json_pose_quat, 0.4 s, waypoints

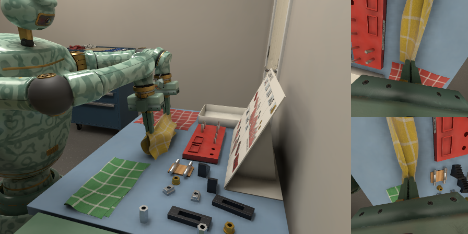R 553 36 99, 12 0 -99, 99 1 12, 2. L 550 222 100, 12 -1 -99, -99 0 -12, 2. Base. Camera 844 -659 430, -26 90 -36, 96 29 2
{"right": {"position": [0.553, 0.036, 0.099], "rotation": [0.042, 0.701, 0.711, 0.040], "gripper": 0.002}, "left": {"position": [0.550, 0.222, 0.100], "rotation": [0.040, -0.706, 0.706, -0.048], "gripper": 0.002}, "base": [0.000, 0.000, 0.000]}

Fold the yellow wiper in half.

{"right": {"position": [0.522, 0.035, 0.073], "rotation": [0.073, 0.699, 0.708, 0.069], "gripper": 0.000}, "left": {"position": [0.520, 0.221, 0.074], "rotation": [0.070, -0.703, 0.704, -0.075], "gripper": 0.001}}
